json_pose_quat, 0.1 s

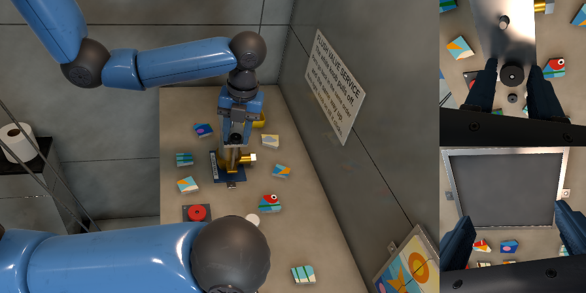R 328 -324 198, 0 0 -100, 0 100 0, 94. L 501 99 167, 0 0 -100, 89 -46 0, 37. Base. Camera 253 -473 722, 25 68 -69, 96 -29 6
{"right": {"position": [0.328, -0.324, 0.198], "rotation": [0.001, 0.000, 1.000, 0.000], "gripper": 0.094}, "left": {"position": [0.501, 0.099, 0.167], "rotation": [0.000, 0.854, 0.520, -0.002], "gripper": 0.037}, "base": [0.000, 0.000, 0.000]}

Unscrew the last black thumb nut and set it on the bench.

{"right": {"position": [0.327, -0.324, 0.198]}, "left": {"position": [0.502, 0.099, 0.167], "rotation": [0.000, 0.952, 0.306, -0.002]}}
